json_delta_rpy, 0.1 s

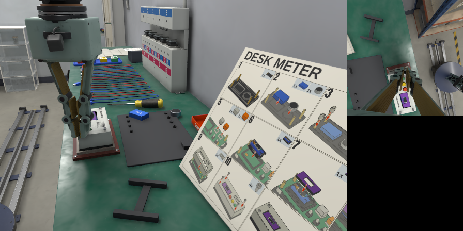R 745 173 80, 0 0 -100, -87 -49 0, 7. Base. Camera 1214 -178 346, -48 79 -40, 85 52 1

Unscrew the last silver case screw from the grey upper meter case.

{"arm": {"position": {"x": 1.3, "y": 1.4, "z": 0.2}, "rotation": {"roll": 0.0, "pitch": 0.0, "yaw": 8.8}, "grip": 0.03}}
